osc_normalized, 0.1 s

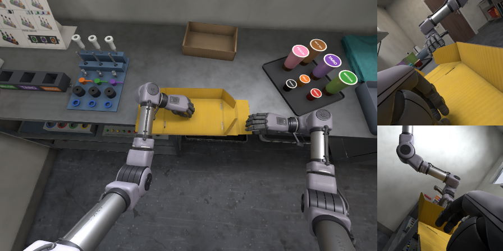R 483 -275 869, 4 64 -77, 4 77 64, 59, tips 16 10 124, 24 84 125, 5 84 125, -14 85 122, -36 85 110. L 546 30 859, 2 -35 -94, -1 94 -35, 4, tips 16 -40 122, 21 -59 125, 5 -59 126, -12 -59 122, -31 -60 109. Base. Head 3 69. Camera 218 3 1564, 36 2 -93, 6 -100 0

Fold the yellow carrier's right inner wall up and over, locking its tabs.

[0.002, 0.073, -0.009, 0.000, 0.000, 0.000, -0.24, -0.006, -0.007, 0.000, 0.000, 0.000, 0.000, 0.000, 0.000, 0.000, 0.000, 0.000, 0.000, 0.000, 0.000, 0.000, 0.000, 0.000, 0.000, 0.000, 0.000, 0.000, 0.13, 0.000, 0.000, 0.000, 0.000, 0.000, 0.000, 0.000, 0.000, 0.000, 0.000, 0.000, 0.000, 0.000, 0.000, 0.000, 0.000, 0.000, 0.000, 0.000, 0.000]
